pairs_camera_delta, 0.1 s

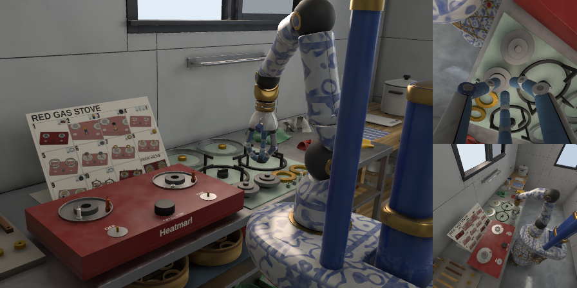R 142 38 1353, -5 95 30, -71 -24 66, 20, tips 0 -18 146, 16 9 147, -15 9 147. Base. Camera 576, 4 -95 -31

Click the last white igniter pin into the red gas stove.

position x=+46 y=+3 z=+26 rotation rx=+0.2 ry=+0.2 rz=-0.4 grip=+1 thumb thumb_x=+0 thumb_y=-1 thumb_z=+0 index index_x=+1 index_y=+0 index_z=-1 middle middle_x=+0 middle_y=+0 middle_z=-1 | base forward=+0 left=+0 turn_left=+0.0
